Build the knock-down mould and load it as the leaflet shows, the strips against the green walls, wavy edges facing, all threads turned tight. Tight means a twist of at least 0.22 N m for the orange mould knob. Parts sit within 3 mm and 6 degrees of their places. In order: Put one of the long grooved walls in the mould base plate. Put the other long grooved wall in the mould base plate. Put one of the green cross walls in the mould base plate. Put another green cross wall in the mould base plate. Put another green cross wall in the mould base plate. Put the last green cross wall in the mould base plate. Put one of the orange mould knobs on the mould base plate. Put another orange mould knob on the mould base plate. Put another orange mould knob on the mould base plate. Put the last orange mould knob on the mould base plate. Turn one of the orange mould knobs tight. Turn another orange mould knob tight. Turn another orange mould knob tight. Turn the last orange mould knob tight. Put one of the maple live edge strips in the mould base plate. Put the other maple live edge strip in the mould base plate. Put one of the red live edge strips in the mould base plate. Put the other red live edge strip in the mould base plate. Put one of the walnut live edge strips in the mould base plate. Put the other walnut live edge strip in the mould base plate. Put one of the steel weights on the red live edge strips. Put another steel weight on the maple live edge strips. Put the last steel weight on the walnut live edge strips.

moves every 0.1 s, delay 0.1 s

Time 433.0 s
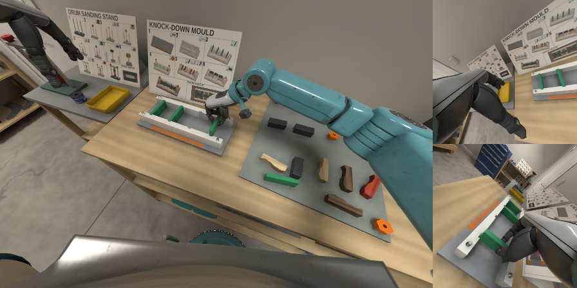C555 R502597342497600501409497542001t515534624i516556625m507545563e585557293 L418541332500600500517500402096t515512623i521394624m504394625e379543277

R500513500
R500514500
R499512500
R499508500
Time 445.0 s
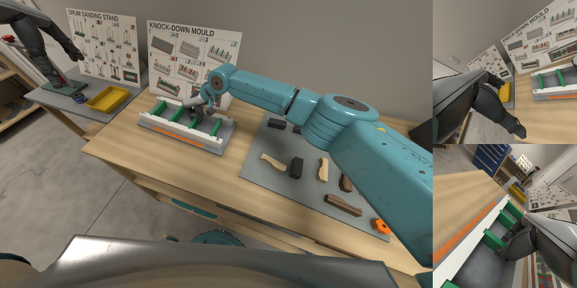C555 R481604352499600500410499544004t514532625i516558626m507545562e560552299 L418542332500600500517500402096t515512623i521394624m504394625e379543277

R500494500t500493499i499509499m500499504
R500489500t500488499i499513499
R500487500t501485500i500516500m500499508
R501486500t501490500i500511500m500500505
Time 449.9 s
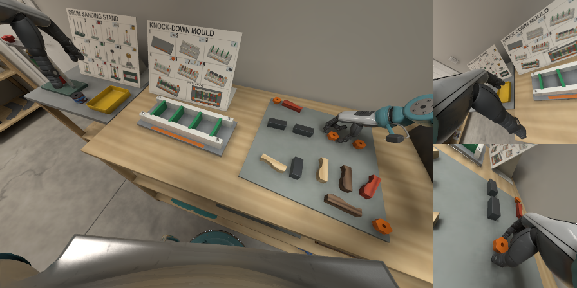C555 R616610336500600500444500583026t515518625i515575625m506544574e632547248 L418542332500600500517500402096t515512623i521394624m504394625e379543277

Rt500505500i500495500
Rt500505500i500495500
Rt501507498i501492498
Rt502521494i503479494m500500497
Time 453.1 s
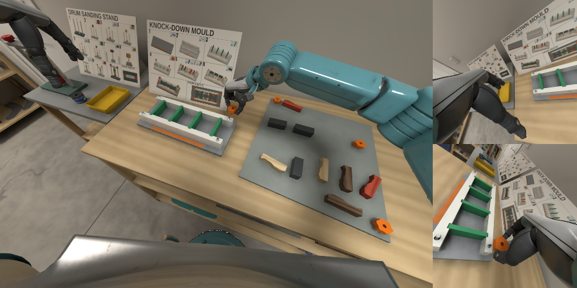C555 R516589352500600500439500579018t515524624i515569625m506545563e593545293 L418541332500600500517500402096t515512623i521394624m504394625e379543277

R496504501
hold
hold
hold
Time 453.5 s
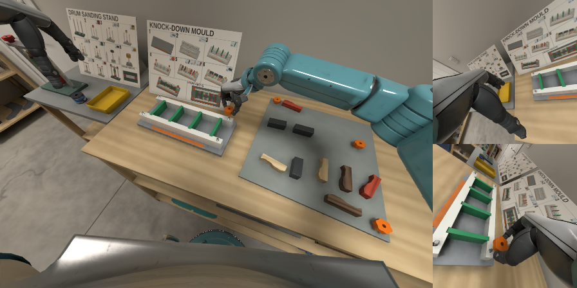C555 R514590352500600500439500579018t515524624i515569625m506545563e591545294 L418542332500600500517500402096t515512623i521394624m504394625e379543277

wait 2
R501506499
R502511498501500499500
R502512498
R501509499
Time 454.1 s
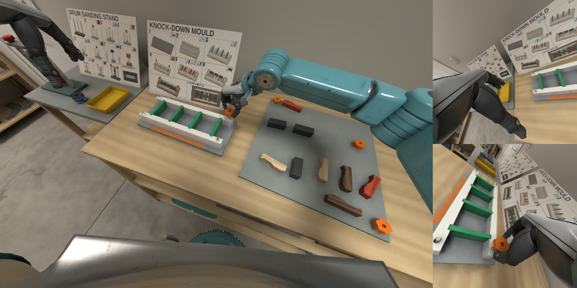C555 R515593352501600501439500579018t515524624i515569625m506545563e591546293 L418542332500600500517500402096t515512623i521394624m504394625e379543277

R500506500
R500504500
R499503500
R500503500
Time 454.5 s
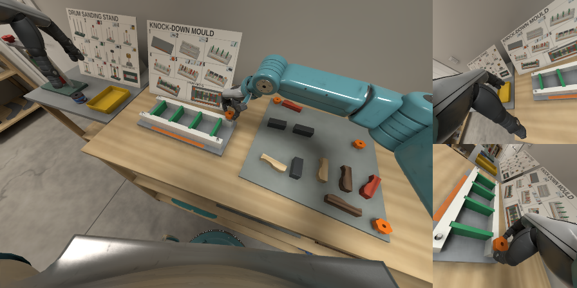C555 R515596352501600501439500579018t515524624i515569625m506545563e592548293 L418542332500600500517500402096t515512623i521394624m504394625e379543277

R500503500
hold
R500501500
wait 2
Rt501506499i501493499
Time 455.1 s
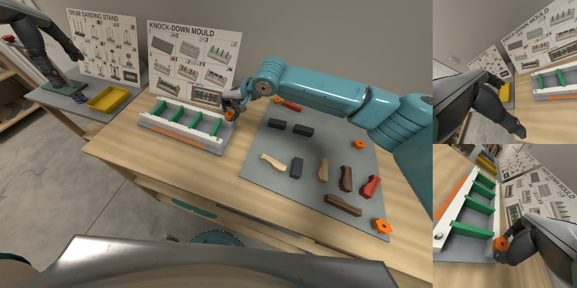C555 R515597352501600501439500579019t516524624i515570626m506545563e591548293 L418542332500600500517500402096t515512623i521394624m504394625e379543277

R500499500t501500500i500499500
Rt500499500i500501500
Rt500499500i500501500
Rt500498500i500502500
R500498500t500497500i500503500
R500494500t500494500i500505500m500499504
R501489500t500495500m500499506
R505488499m500500506
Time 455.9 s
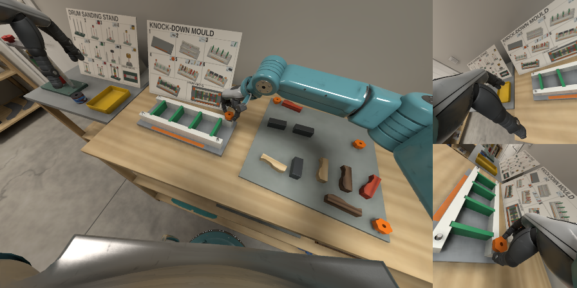C555 R515596352501600501439500579025t515520624i515574626m506545564e591548293 L418542332500600500517500402096t515512623i521394624m504394625e379543277

R511489498m500500506
R520493496m500500505
R529496494m500499504
R538498492500501500500e532496482
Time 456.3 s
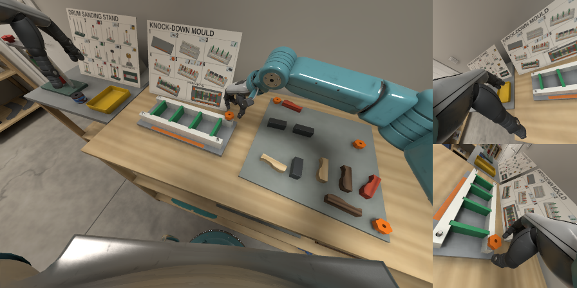C555 R520591351501600501439499579029t515517624i515577626m506544572e596546291 L418542332500600500517500402096t515512623i521394624m504394625e379543277

R546499490e536496477
R554500488e540497470
R560501487499501500500e540498465
R564500487e538497461
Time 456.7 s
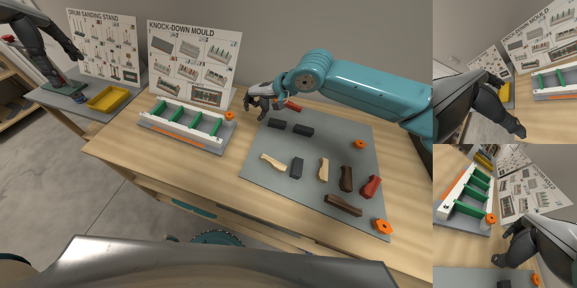C555 R539590346501600502439499579028t515516624i515577626m506543574e610544282 L418541332500600500517500402096t515512623i521394624m504394625e379543277

R565500487499501500500e535496459
R566500486499501500500e530495459
R566501486499502500500e526495458
R566500487
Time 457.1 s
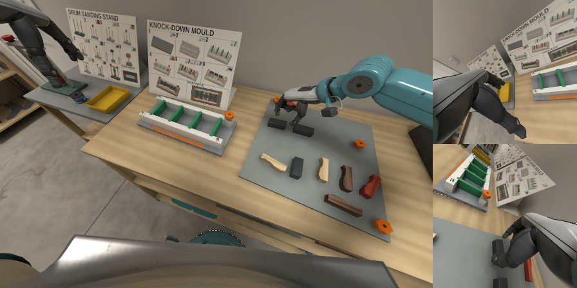C555 R566590340500600501441499580028t515516624i515577626m506543574e625543264 L418541332500600500517500402096t515512623i521394624m504394625e379543277

R566501486
R566501486500501500500
R566500487500502500500
R565500487
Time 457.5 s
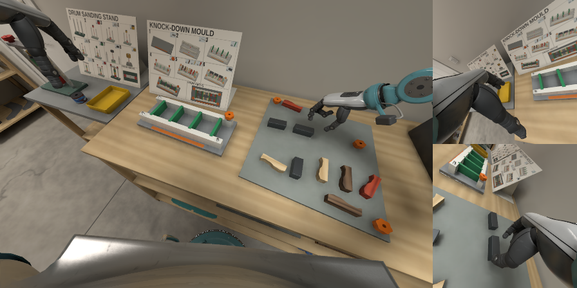C555 R594591334500600501442499582028t515516624i515577626m506543574e633541248 L418541332500600500517500402096t515512623i521394624m504394625e379543277

R564501487499501499500
R560501488499501499500
R553503489
R543509490
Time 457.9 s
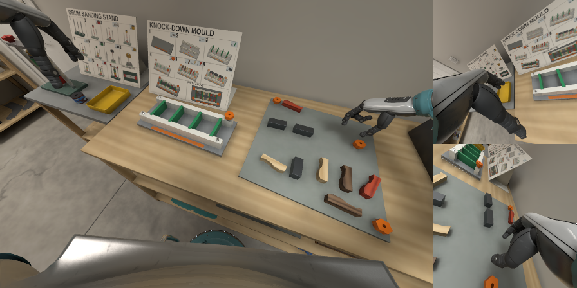C555 R621591329500600500444499583028t515516624i515577626m506543574e635540239 L418541332500600500517500402096t515512623i521394624m504394625e379543277

R534515492
R520518496500501500500
R508518499
R502513500
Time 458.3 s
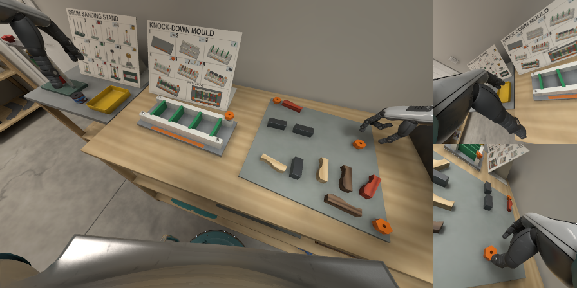C555 R636596325499600500444499583028t515516624i515577626m506543574e635541238 L418541332500600500517500402096t515512623i521394624m504394625e379543277

R501506500
R500502500
hold
hold
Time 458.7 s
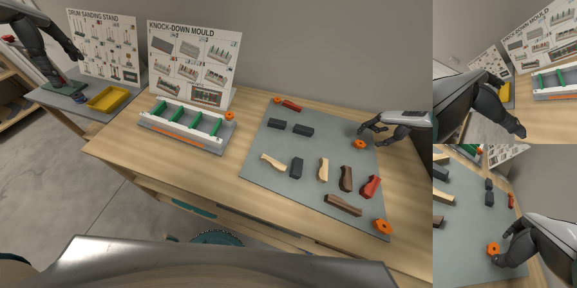C555 R636600325499600500445499583028t515516624i515577626m506543574e635542239 L418541332500600500517500402096t515512623i521394624m504394625e379543277

hold
hold
R500511501499500499500
R500522503e498503507
R500525503
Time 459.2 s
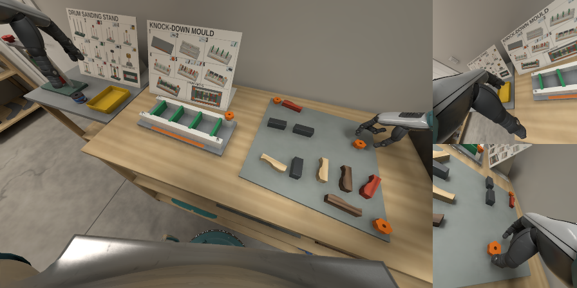C555 R636603326500600499444501583028t515516624i515577626m506543574e635542239 L418541332500600500517500402096t515512623i521394624m504394625e379543277

R501519501
R500511499
hold
hold
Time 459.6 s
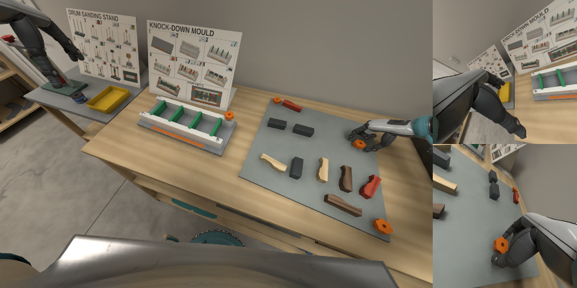C555 R636610326500600499444501583028t515516624i515577626m506543574e634544241 L418541332500600500517500402096t515512623i521394624m504394625e379543277

R500500500t500503500i500497500
Rt500505500i500495500
Ri500494500
Rt500504500i500494500
Rt500504500i500495500
hold
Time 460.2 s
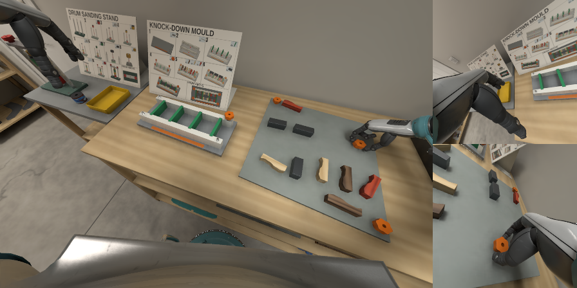C555 R636610326500600499445501583021t515521624i515571626m506543574e634544241 L418541332500600500517500402096t515512623i521394624m504394625e379543277

Rt500507499i501491498
Rt502521494i503477492m500500498
R500499500t503533488i505467486m500500497
R500494500t503532489i505469488m500500497
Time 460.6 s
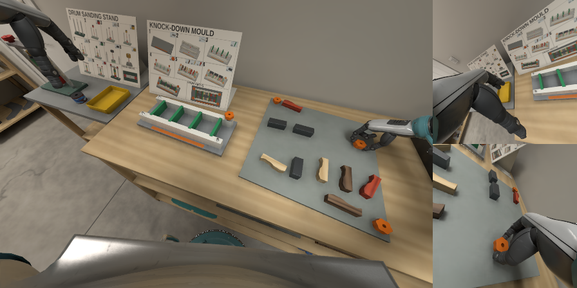C555 R636610326500600499445501583017t516523624i516568625m506543573e634544241 L418541332500600500517500402096t515512623i521394624m504394625e379543277

R500487501t502525492i504475491m500500497
R500484500t501517496i503482495m500500497
R499484500t500511498i502488498m500500497
R499480500t500510498i501489498m500500497
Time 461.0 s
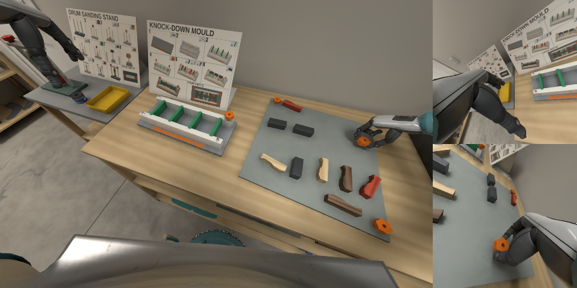C555 R636604326500600499445501583017t516523624i516568625m506543569e635543241 L418541332500600500517500402096t515512623i521394624m504394625e379543277

R497476501t500509498i501490498m500500497
R489472504t500508499i501492498m500500497
R479471509500501500500m500500497
R464478515500502500500i501493498m500501498
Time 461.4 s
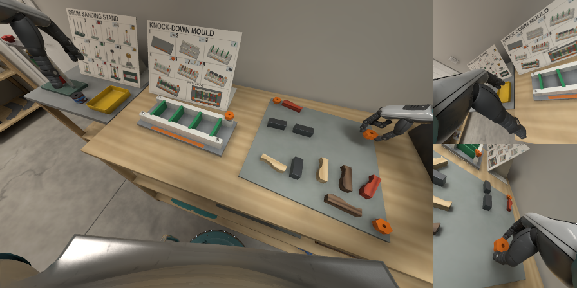C555 R633594327501600500445501583019t515522624i515568626m506543565e635541240 L418541332500600500517500402096t515512623i521394624m504394625e379543277

R452488519500502501500t501508498
R444495522500502501500m500501499
R440498524500502500500t501511498i501490498e493501525
R437500525501503500500t501515496i502485496e491500528
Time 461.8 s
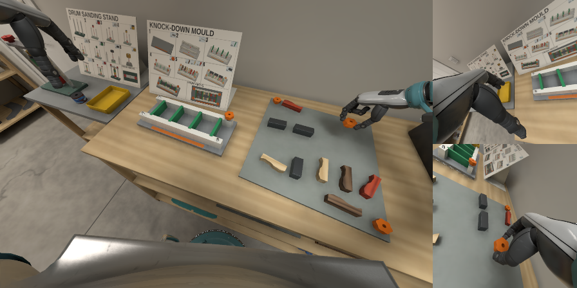C555 R612589336500600499447501585019t515522624i515568625m506544563e634540244 L418541332500600500517500402096t515512623i521394624m504394625e379543277

R437500525501503501500t502521495i503479494
R438500524500503501500t502523493i503477492
R438500525500503500500t502521494i503479493
R437500525500503500500t501513497i502487497m500501499
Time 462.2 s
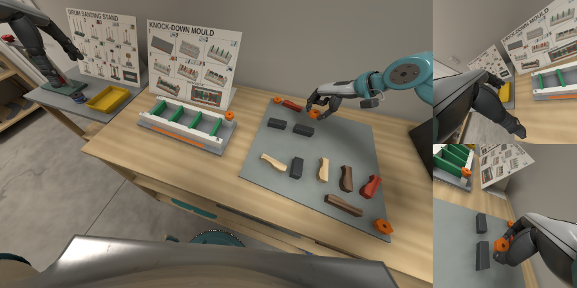C555 R586589346500600499451501587017t515523624i515568625m506545563e629541258 L418541332500600500517500402096t515512623i521394624m504394625e379543277

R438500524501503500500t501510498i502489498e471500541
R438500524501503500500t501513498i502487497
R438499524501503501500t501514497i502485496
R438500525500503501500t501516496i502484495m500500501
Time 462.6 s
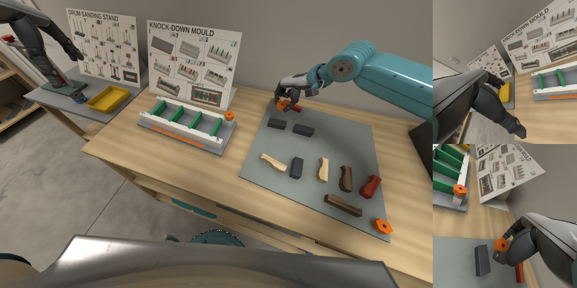C555 R559589357500600500455501589019t515523624i515568626m506546562e616542276 L418541332500600500517500402096t515512623i521394624m504394625e379543277

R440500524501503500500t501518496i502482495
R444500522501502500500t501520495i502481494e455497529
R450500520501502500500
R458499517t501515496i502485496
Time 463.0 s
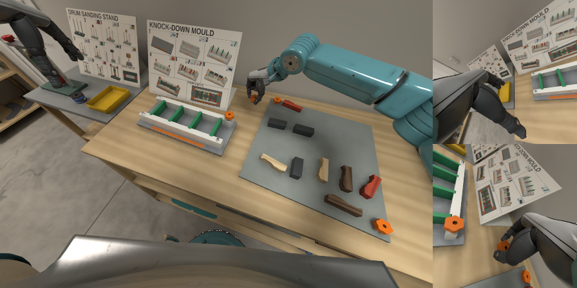C555 R535589367500600500458500591015t515525624i515565625m506546563e598542291 L418541332500600500517500402096t515512623i521394624m504394625e379543277

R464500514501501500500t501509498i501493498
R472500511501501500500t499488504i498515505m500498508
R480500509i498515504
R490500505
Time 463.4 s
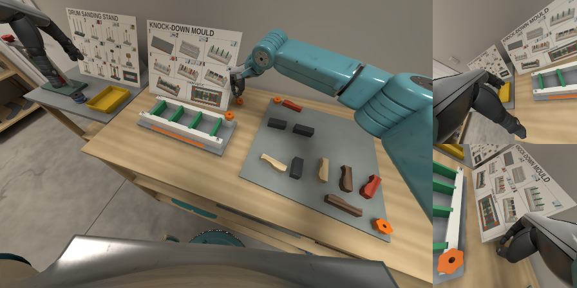C555 R521589373500600500460500592004t516533623i516560624m506544567e582542297 L418541332500600500517500402096t515512623i521394624m504394625e379543277

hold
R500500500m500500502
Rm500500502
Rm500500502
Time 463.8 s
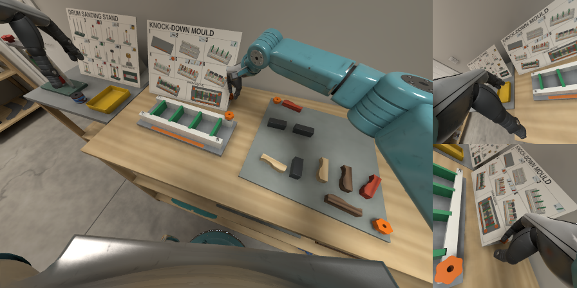C555 R519589374500600501460500592013t515527625i515567625m506543571e579542298 L418541332500600500517500402096t515512623i521394624m504394625e379543277

Rm500500502
Rm500500502
R501500500t500498500i500502500
R509500500499502502500t500495500i500505500
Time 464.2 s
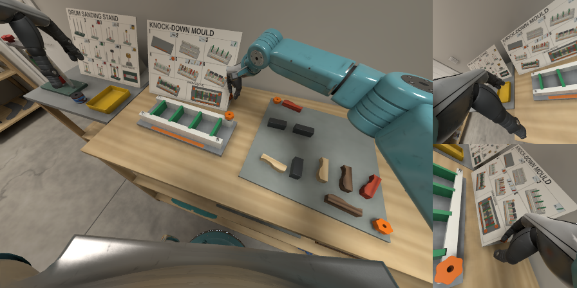C555 R519589374500600501460500592014t515526625i515567625m506543574e579542298 L418541332500600500517500402096t515512623i521394624m504394625e379543277

R519500500498505505500
R530501501497508509500
R535502502496510512500
R536503503495512513500
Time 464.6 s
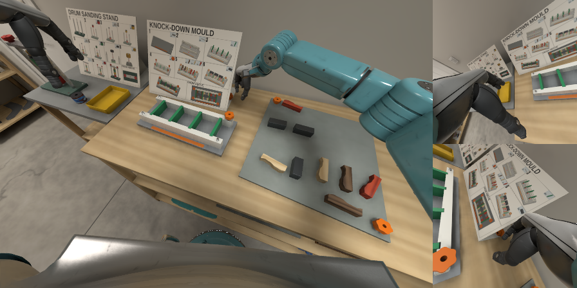C555 R528589374491600498468499595021t515522625i515572625m506543574e585543296 L418541332500600500517500402096t515512623i521394624m504394625e379543277

R535504503496512514500
R534504504497512514500
R533505505497513514500
R532506506498513515500e519508488
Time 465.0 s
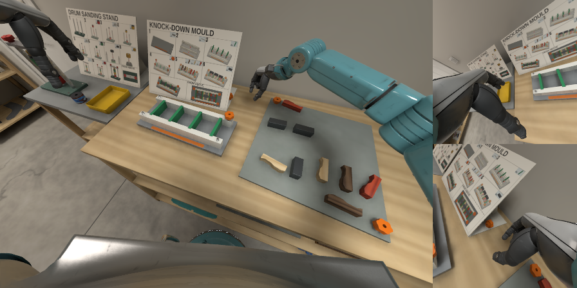C555 R542590375470595496486500599021t515522625i515572625m506543574e596548291 L418541332500600500517500402096t515512623i521394624m504394625e379543277

R531507507499513515500
R532508508500512514500
R532509509500512514500
R532509509501512514500
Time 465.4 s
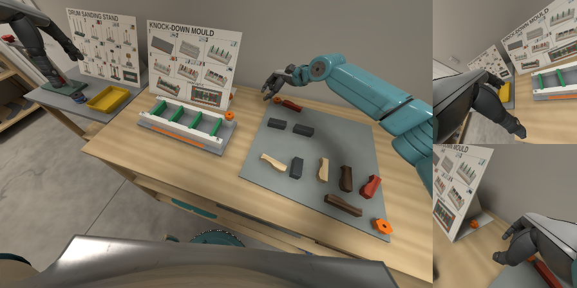C555 R554593378450587502504500600021t515522625i515572625m506543574e603552286 L418541332500600500517500402096t515512623i521394624m504394625e379543277

R532509509501511513500
R528508508501509510500
R522506507502507507500
R512504504501504504500
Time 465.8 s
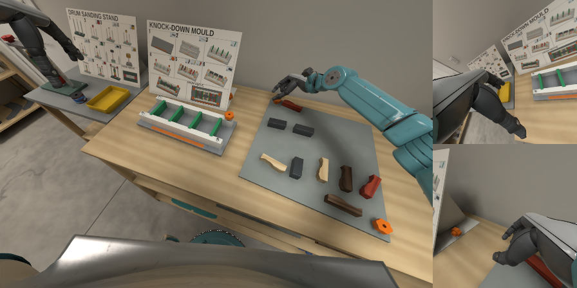C555 R566596382437577512519501598021t515522625i515572625m506543574e606557282 L418541332500600500517500402096t515512623i521394624m504394625e379543277

hold
R500500500
hold
hold
B502507500
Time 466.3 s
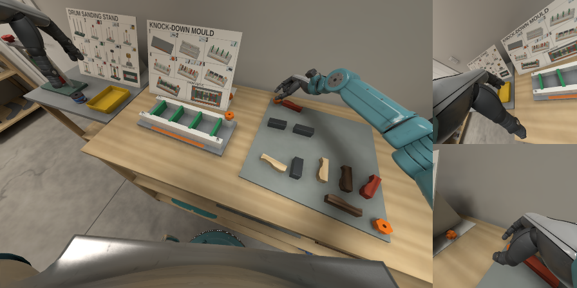C555 R568597383436575514521500598021t515522625i515572625m506543574e606559281 L418541332500600500517500402096t515512623i521394624m504394625e379543277

B505521500
B509536499
B511547499
B513553499
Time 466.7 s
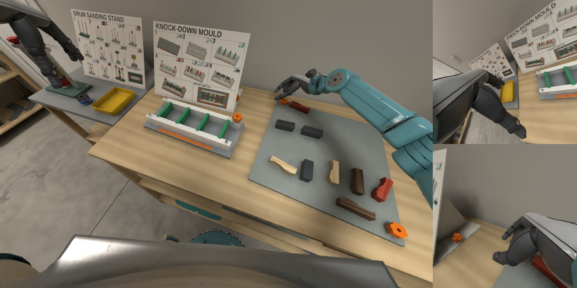C555 R568597383435575514521500598021t515522625i515572625m506543574e609559280 L417541332500600500517500402096t515512623i521394624m504394625e381543276

B513553500
B512549500
B510539499
B507526499
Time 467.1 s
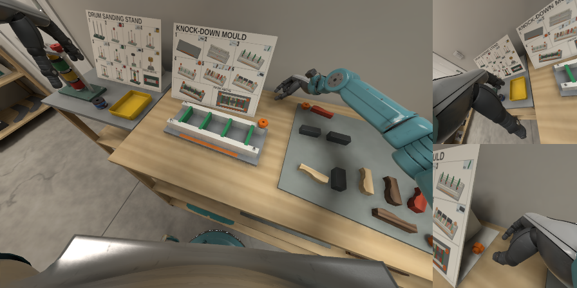C555 R569597383436575513521500598021t515522625i515572625m506543574e609559280 L418542332500600500517500402096t515512623i521394624m504394625e382543276

B503511500
hold
hold
hold
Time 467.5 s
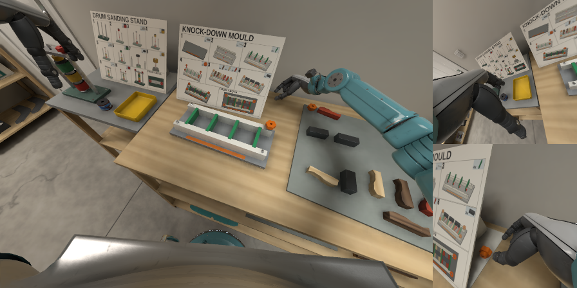C555 R568597383436575514521500598021t515522625i515572625m506543574e606559281 L418541332500600500517500402096t515512623i521394624m504394625e379543277

hold
hold
hold
R493507501
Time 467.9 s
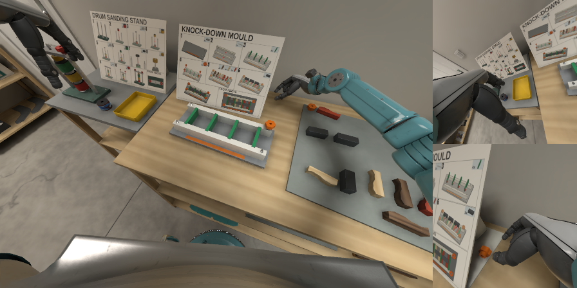C555 R568597383436575514521500598021t515522625i515572625m506543574e606559281 L418541332500600500517500402096t515512623i521394624m504394625e379543277

R486514502
R481519503
R480520503500499500500
R481520503
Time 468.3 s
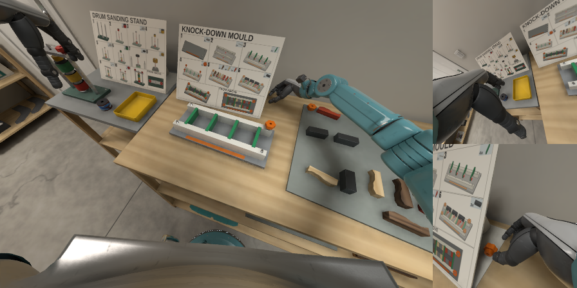C555 R562603384435575513521501598021t515522625i515572625m506543574e603561282 L418541332500600500517500402096t515512623i521394624m504394625e379543277

R484518503
R487515502
R491511502
R495506501
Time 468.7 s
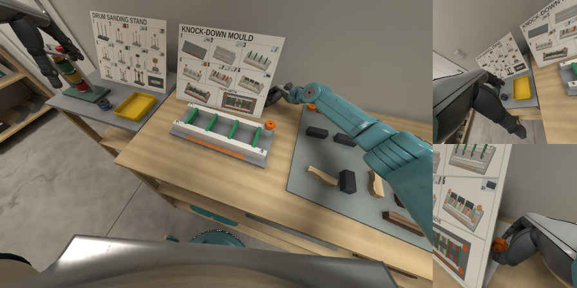C555 R556610385435575513520501598021t515522625i515572625m506543574e598564284 L418541332500600500517500402096t515512623i521394624m504394625e379543277

hold
hold
Rt500505500i500497500
Rt500507500i500495500
Rt500507500
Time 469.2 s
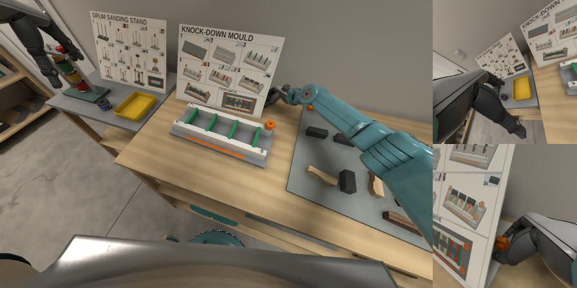C555 R555611385435575513520501598018t515524625i515571625m506543574e597565285 L418541332500600500517500402096t515512623i521394624m504394625e379543277

Rt500506500i500495500
Rt500505500i500495500
Rt500505500i500495500
Rt500505500i500495500
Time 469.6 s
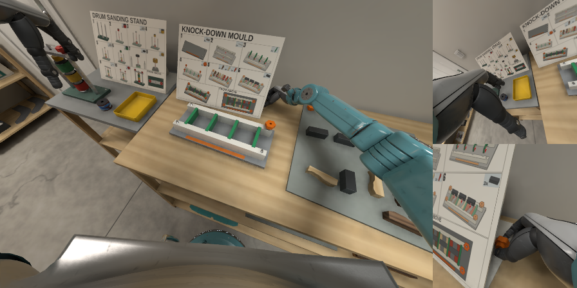C555 R555611385435575513520501598008t515531625i515565626m506543574e597565285 L418541332500600500517500402096t515512623i521394624m504394625e379543277

Rt500503499i500497499
Rt500509497i501492497m500500498
Rt501514495i502486495m500500497
R500500500t501516494i502485495m500500497
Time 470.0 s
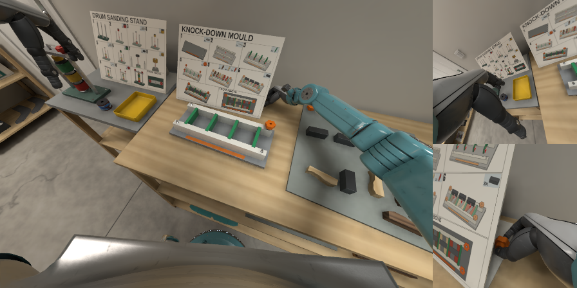C555 R555611385435575513520500598005t515533624i515563625m506543573e597565285 L418541332500600500517500402096t515512623i521394624m504394625e379543277

R504496499m500500497
R508491499m500500497
R510488498m500500497
R510488497t502514496m500500497
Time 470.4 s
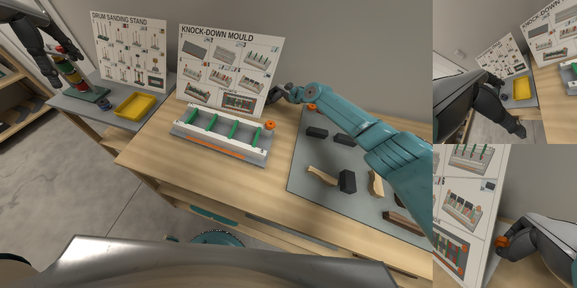C555 R557608385436575513520500598003t515534624i515562625m507544569e598564284 L418541332500600500517500402096t515512623i521394624m504394625e379543277

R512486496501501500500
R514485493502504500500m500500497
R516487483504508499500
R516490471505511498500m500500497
